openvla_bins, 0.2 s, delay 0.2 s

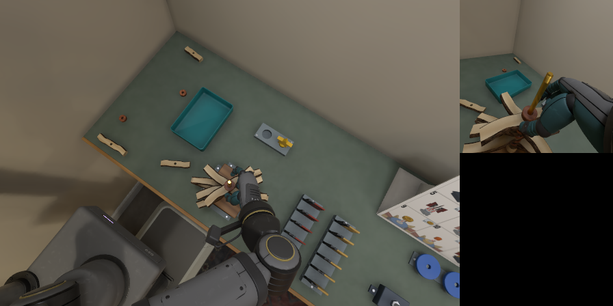R 3 74 491, -41 10 91, 25 -94 22, 25, tips 13 13 104, 13 65 105, 6 36 61. Base. Camera 729, 0 -23 -97

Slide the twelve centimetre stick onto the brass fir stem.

136 126 112 128 128 128 77 128 128 128 128 128 128 128 128 128 128 128 128
